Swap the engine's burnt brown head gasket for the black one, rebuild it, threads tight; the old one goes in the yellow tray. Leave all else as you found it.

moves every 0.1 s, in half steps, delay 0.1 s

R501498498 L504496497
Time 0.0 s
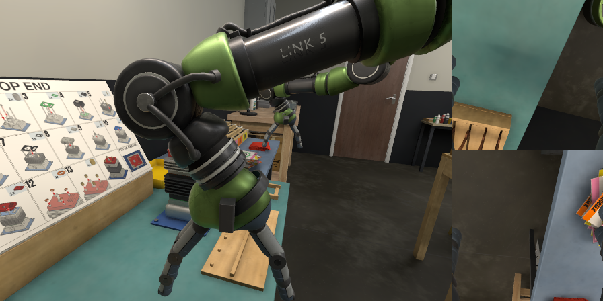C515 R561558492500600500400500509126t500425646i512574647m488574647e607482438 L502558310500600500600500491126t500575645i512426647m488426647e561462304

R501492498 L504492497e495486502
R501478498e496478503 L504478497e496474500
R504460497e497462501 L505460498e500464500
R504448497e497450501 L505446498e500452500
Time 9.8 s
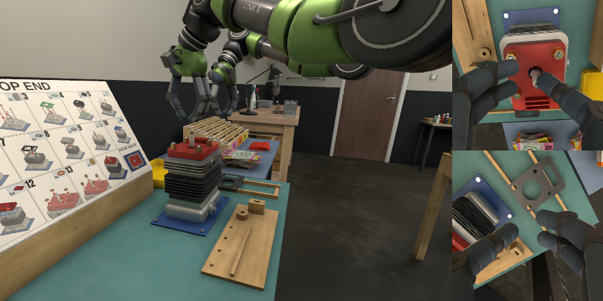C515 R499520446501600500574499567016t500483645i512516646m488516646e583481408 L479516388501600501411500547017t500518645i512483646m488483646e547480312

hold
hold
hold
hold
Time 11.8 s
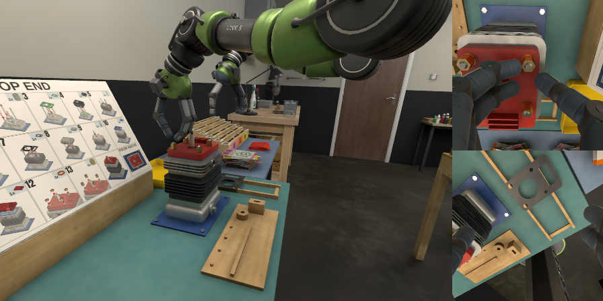C515 R501520447500600500574500567105t500438646i512560647m488560647e583480408 L469529393500600500407500537014t500516645i512485646m488485646e540477319

L501510498
L501518498
L501524498
L501522498
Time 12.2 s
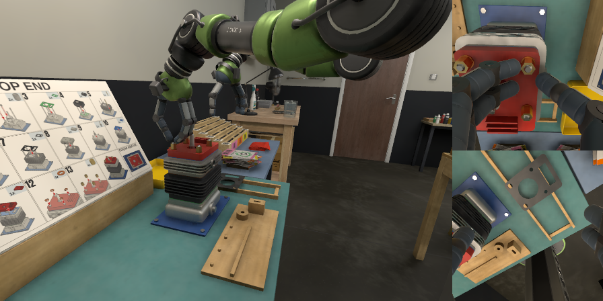C515 R501520447500600500574500567105t500438646i512561647m488561647e583480408 L469531393500600500407500537015t500516645i512485646m488485646e540477319

L501518498
L504512497t500496500i500504500m500504500
L504506497i500505500m500505500
Lt500496500
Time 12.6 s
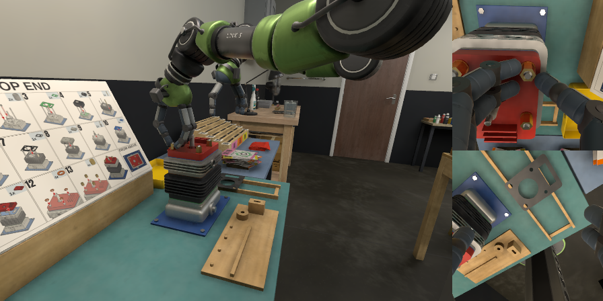C515 R501520447500600500574500567105t500438646i512561647m488561647e583480408 L469534393500600500407500537009t500514645i512487647m488488647e540477319

L501502498i500502500m500505500
Lt500501500i500499500m500505500
Lm500505500
Lt500499500i500502500m500501500
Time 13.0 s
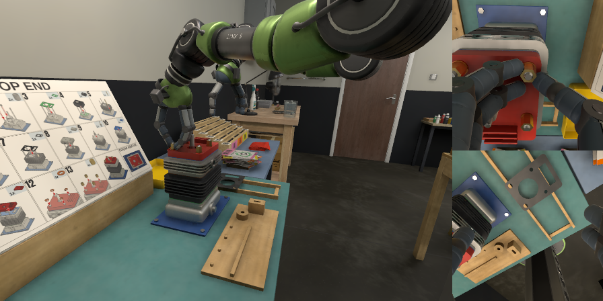C515 R501520447500600500574500567105t500438646i512561647m488561647e583480408 L469534393500600500407500537007t500514646i512487647m488492647e540477319

Lt500483492i500514494m500510494
Lt500470483i500525488m500520488
Lt500472483i500524487m500519489
Lt500472481i500528485m500515491
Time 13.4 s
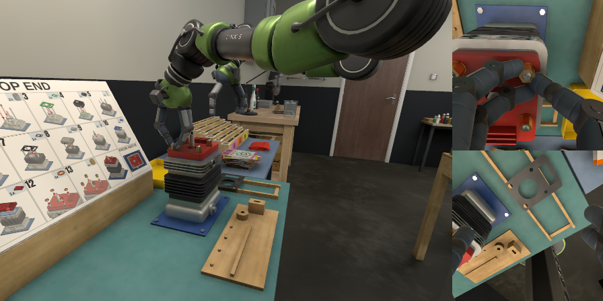C515 R501520447500600500574500567105t500438646i512561647m488561647e583480408 L469534394500600500407500537000t500509644i512488647m488504641e540477319

L505496496500498500500t500469479i500531483m500514491
L505496496500496500500t500467476i500534480m500516489
L504496497498492499500
L502496497498488499500t500467476
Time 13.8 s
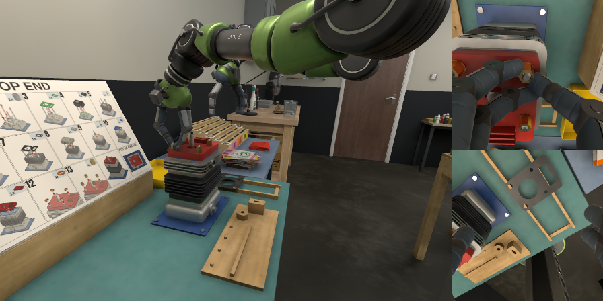C515 R501520447500600500574500567105t500438646i512561647m488561647e583480408 L469534394501600500406501535000t500509643i512488646m488506640e540476320

L502496497497480496500
L502496497498470495500
L502496497498458492500
L500496496499448490500
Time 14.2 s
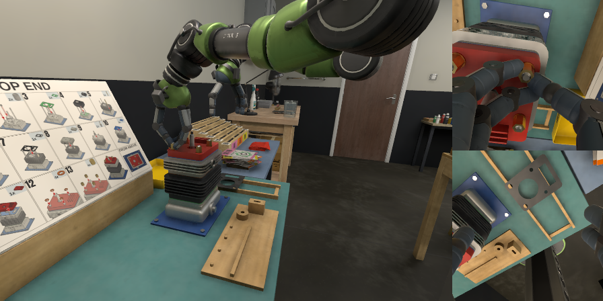C515 R501520447500600500574500567105t500438646i512561647m488561647e583480408 L468534394504600499402504521000t500508643i512488647m488506640e538475322

L500496496501438487500
L498496495501432487500
L498494495502424485500
L499494493504420484500t500468478i500535479
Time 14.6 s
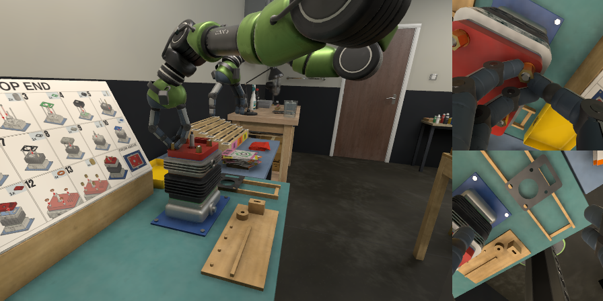C515 R501520447500600500574500567105t500438646i512561647m488561647e583480408 L468535393511599502402512485000t500508643i512488647m488506640e533472327

L499494493506422485500
L501494494505428487500t500475485i500527486m500512493
L503494495503450490500t500491496i500510496m500504498
L504492497t500501500i500499500m500499500
